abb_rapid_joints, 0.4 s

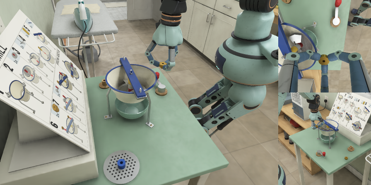R joints -42 26 104 -7 40 -124, 359 335 933, 4 5 -100, -99 16 -3, 19, tips 0 -20 132, 14 8 131, -15 8 131. Torso joints 266. Camera 392 900 1263, 7 -78 -62, -99 -10 2
MoveAbsJ [-41.6,25.7,104.5,-7.4,40.0,-124.0], vmax, fine, tool0;
g_MoveTo 19.4;
Set_thumb [0.0,-19.7,131.8];
Set_index [14.3,8.4,131.2];
Set_middle [-14.6,8.3,131.0];
Set_torso [266.2];

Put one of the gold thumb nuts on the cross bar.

MoveAbsJ [-44.7,36.6,78.6,-3.2,56.2,-159.7], vmax, fine, tool0;
g_MoveTo 4.6;
Set_thumb [0.0,-13.6,128.1];
Set_index [5.9,3.0,125.4];
Set_middle [-5.7,3.3,125.8];
